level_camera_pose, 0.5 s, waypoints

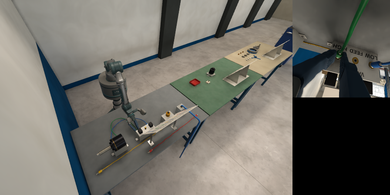R -62 1136 664, 45 65 -62, 81 0 59, 15. Base. Camera 1196, 1 72 70, 100 -2 0
R484784416545565438581500559015 B500500500

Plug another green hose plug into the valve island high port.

R484784416546563438580500560000
